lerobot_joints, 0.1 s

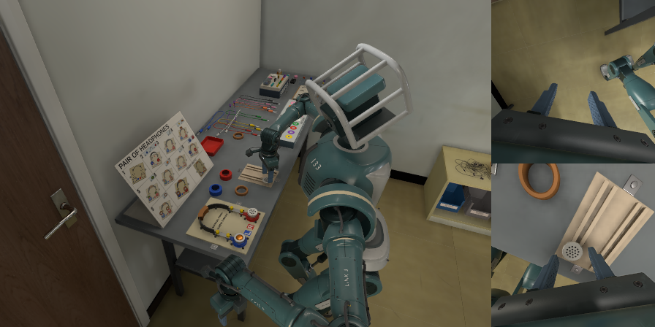R joints 64 69 -80 137 -107 87 37, 301 -239 39, 1 0 -100, 52 -86 0, 54. L joints 73 96 -83 127 84 -80 -4, 304 400 66, 1 1 -100, -59 -81 -1, 57. Torso joints 345. Base. Camera 177 812 950, 16 -76 -62, -98 -20 0
{"right_j1.pos": 64.0, "right_j2.pos": 68.5, "right_j3.pos": -79.5, "right_j4.pos": 137.1, "right_j5.pos": -106.7, "right_j6.pos": 87.1, "right_j7.pos": 37.0, "right_grip.pos": 49, "left_j1.pos": 72.5, "left_j2.pos": 95.6, "left_j3.pos": -83.3, "left_j4.pos": 127.2, "left_j5.pos": 84.3, "left_j6.pos": -80.2, "left_j7.pos": -3.5, "left_grip.pos": 52, "t1.pos": 345.2, "forward.pos": 0.0, "left.pos": 0.0, "turn_left.pos": 0.0}

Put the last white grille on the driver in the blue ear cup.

{"right_j1.pos": 63.5, "right_j2.pos": 68.3, "right_j3.pos": -79.8, "right_j4.pos": 136.9, "right_j5.pos": -107.4, "right_j6.pos": 86.8, "right_j7.pos": 37.8, "right_grip.pos": 49, "left_j1.pos": 72.5, "left_j2.pos": 95.5, "left_j3.pos": -83.3, "left_j4.pos": 127.2, "left_j5.pos": 84.3, "left_j6.pos": -80.2, "left_j7.pos": -3.5, "left_grip.pos": 52, "t1.pos": 345.1, "forward.pos": 0.1, "left.pos": -0.1, "turn_left.pos": 0.0}
